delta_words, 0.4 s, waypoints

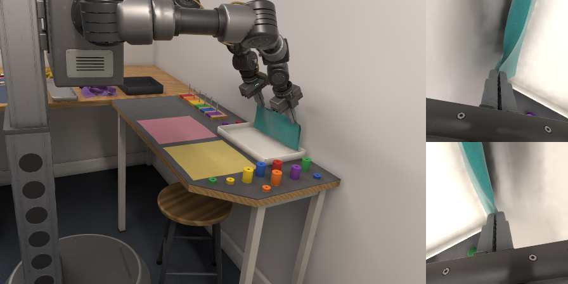R 336 428 1268, 45 85 28, 72 -53 45, 2. L 239 429 1424, 45 85 28, -72 53 -45, 2. Base. Camera 563, 4 40 92, 100 -10 0

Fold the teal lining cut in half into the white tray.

R left 23 down 17 near 14 tipaway 0 close 2 L left 23 down 19 near 14 tipaway 0 close 2 B500500500
